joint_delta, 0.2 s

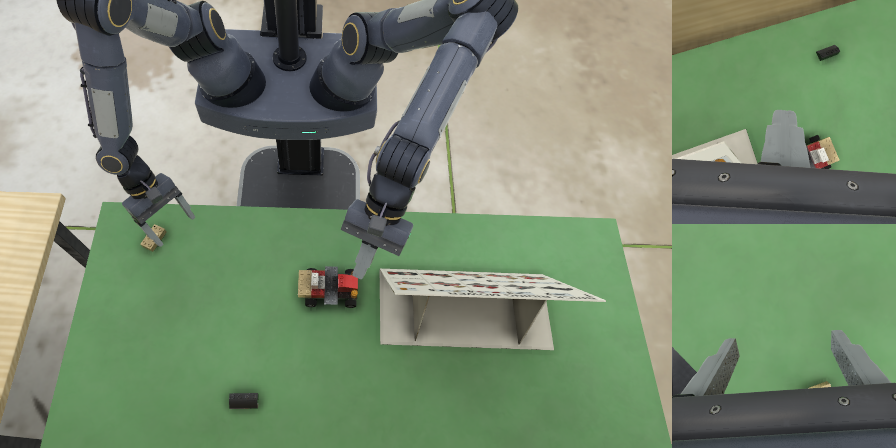R joints -5 38 -33 118 71 28 44, 447 -247 135, 32 34 -88, 76 -65 3, 86. L joints 24 34 41 86 136 -41 3, 623 175 353, 53 -25 -81, -42 -91 0, 0. Torso joints 573. Base. Camera 949 111 1214, -44 2 -90, -2 100 3

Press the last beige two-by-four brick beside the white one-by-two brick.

R590525479446426595439503 B500500500
